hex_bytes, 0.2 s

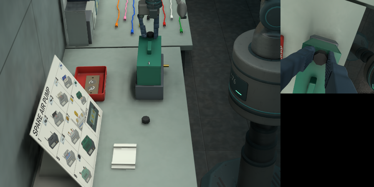R 32 969 1681, 1 100 1, 100 -1 -4, 29. Camera 1146, -1 60 80, 100 2 0

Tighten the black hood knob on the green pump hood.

7B07E58007FB7F6DBDFD8
